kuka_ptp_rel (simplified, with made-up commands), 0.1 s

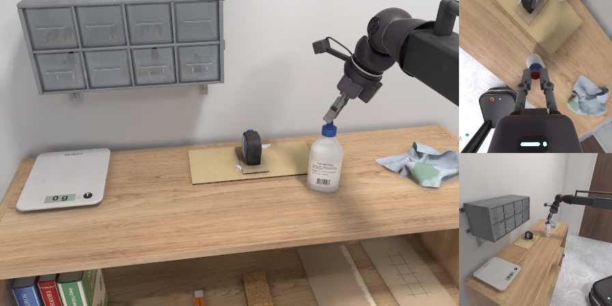R joints 43 139 141 18 -72 -47, 687 -518 977, 43 0 -90, 1 -100 0, 12. Torso joints 652. Camera 388 218 1354, 51 -69 -52, -80 -60 -1

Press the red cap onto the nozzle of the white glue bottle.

GRIP(0.0)
